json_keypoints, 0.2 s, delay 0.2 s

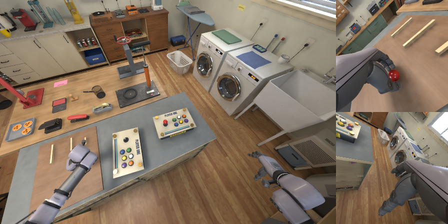R 399 -420 194, 0 0 -100, 100 0 0, 96, tips 15 -12 123, 26 105 124, 5 106 125, -16 106 122, -40 102 103. L 235 608 32, 1 0 -100, 50 -87 1, 42, tips 15 -18 124, 23 -75 126, 5 -75 125, -11 -40 66, -27 -38 59. Base. Head 11 57. Camera 228 14 855, 53 11 -84, 20 -98 0
{"right": {"points": [398.6, -420.4, 313.7, 340.6, -420.4, 193.7, 456.6, -420.4, 193.7], "thumb": [15.0, -12.1, 123.1], "index": [25.9, 105.4, 124.4], "middle": [5.0, 106.3, 125.3], "ring": [-16.1, 106.2, 121.7], "little": [-39.7, 102.0, 103.2]}, "left": {"points": [234.5, 608.7, 152.3, 250.9, 581.5, 32.5, 220.0, 635.3, 32.1], "thumb": [15.1, -18.0, 124.3], "index": [23.0, -75.2, 125.5], "middle": [5.0, -75.1, 125.2], "ring": [-11.3, -40.2, 65.6], "little": [-27.1, -37.9, 59.1]}, "base": [0.0, 0.0, 0.000], "head": [0.200, 0.999]}

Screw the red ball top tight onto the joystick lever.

{"right": {"points": [398.4, -420.6, 313.7, 340.4, -420.5, 193.7, 456.4, -420.5, 193.7]}, "left": {"points": [234.6, 608.9, 150.3, 248.9, 585.0, 30.4, 221.4, 632.4, 30.2], "thumb": [15.1, -23.0, 124.3], "index": [22.5, -70.7, 125.5], "middle": [5.0, -71.1, 125.2], "ring": [-11.6, -41.0, 64.9], "little": [-27.4, -37.8, 59.2]}, "base": [-0.1, 0.0, 0.000], "head": [0.197, 1.000]}
